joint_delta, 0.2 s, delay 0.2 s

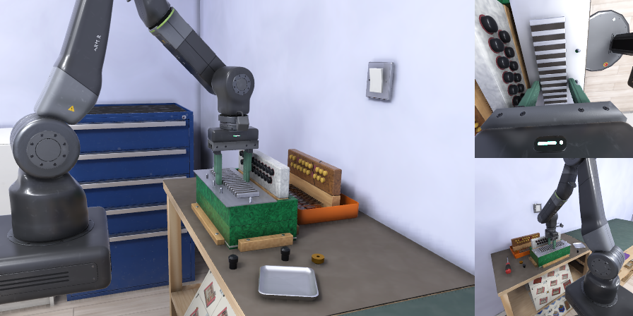R joints -12 29 104 0 47 102, 462 17 111, 0 0 -100, -100 0 0, 59. Torso joints 487. Base. Camera 161 -893 387, 32 92 -23, 95 -32 1

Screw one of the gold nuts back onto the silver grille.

R496476494500530496506
